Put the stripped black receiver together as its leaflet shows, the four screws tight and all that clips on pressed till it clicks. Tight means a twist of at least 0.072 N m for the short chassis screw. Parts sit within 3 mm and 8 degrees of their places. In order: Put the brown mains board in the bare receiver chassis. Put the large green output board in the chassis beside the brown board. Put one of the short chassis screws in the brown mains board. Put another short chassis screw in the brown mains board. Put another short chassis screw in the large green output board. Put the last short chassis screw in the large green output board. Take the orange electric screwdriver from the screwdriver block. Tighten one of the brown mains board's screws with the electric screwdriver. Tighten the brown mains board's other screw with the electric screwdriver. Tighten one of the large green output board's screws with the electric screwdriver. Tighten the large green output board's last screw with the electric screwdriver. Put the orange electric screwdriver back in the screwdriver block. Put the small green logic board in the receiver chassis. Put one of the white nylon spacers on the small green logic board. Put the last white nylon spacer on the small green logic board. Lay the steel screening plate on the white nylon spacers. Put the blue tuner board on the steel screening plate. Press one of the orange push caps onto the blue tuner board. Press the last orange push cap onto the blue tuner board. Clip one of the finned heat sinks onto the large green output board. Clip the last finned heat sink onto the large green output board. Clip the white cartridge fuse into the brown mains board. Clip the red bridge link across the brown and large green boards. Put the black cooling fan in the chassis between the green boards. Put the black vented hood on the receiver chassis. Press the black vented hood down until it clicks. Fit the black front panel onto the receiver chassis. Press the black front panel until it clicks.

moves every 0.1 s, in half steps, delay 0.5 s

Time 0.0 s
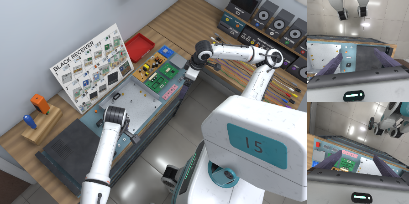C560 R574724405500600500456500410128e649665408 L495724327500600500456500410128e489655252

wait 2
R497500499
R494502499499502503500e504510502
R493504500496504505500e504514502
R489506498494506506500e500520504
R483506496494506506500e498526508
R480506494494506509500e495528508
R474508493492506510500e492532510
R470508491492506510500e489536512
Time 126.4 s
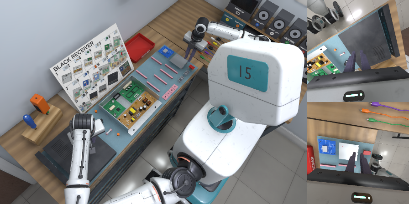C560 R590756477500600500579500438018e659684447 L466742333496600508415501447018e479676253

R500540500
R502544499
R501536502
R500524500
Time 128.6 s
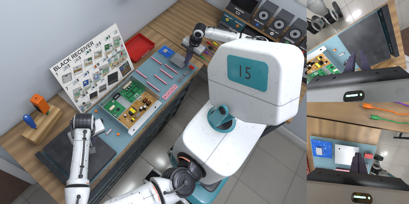C560 R590764477500600500579500439001e658686448 L466742333495600507415500447018e479676253

R417494418e434486519
R417498418e425490517
R417500418e419494514
R417500418e411496509
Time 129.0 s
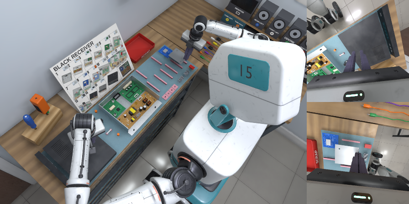C560 R583749470500600500579500439001e657683448 L466742333495600507415500447018e479675253

R417500418e410492503
R417500418
R417500418
R417500418
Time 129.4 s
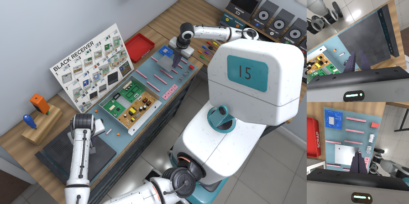C560 R565747452501600500579500439001e642680453 L466742333495600507415500447018e479676253

R417500418
R417500418e400496466
R417500418501500502500e402494458
R418500420e407494450
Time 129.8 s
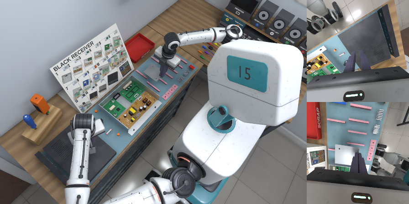C560 R546747433501600500579500439001e621679453 L466742333495600507415500447018e479676253

R417500418
R417500418
R420504419
R424516425
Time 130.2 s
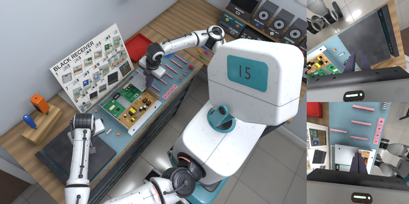C560 R528747415501600500579499439001e598679448 L466742333495600507415500447018e479676253

R433528436e441510431
R457534459e463514453
R479532482
R493520497
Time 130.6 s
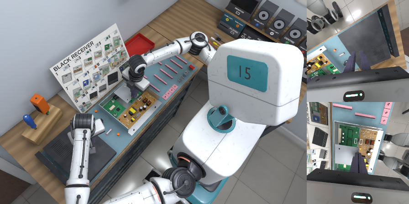C560 R509748397501600501579500439001e577679434 L466742333495600507415500447018e479676253

hold
R498500501
hold
hold
